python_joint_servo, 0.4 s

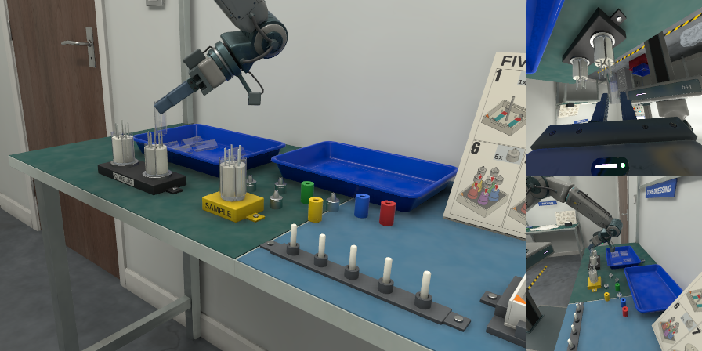R joints 3 59 12 73 15 98 -151, 523 115 160, -75 34 -57, -43 -90 3, 21. Torso joints 571. Base. Camera 210 -678 304, 53 79 -31, 83 -56 2
arm.servo_j([0.060, 1.030, 0.217, 1.270, 0.270, 1.710, -2.634])
arm.gripper.move(0.021)
torso.move(0.571)
base.move(0.000, 0.000, 0.000)

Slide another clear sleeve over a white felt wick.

arm.servo_j([0.063, 1.064, 0.217, 1.265, 0.267, 1.681, -2.639])
arm.gripper.move(0.019)
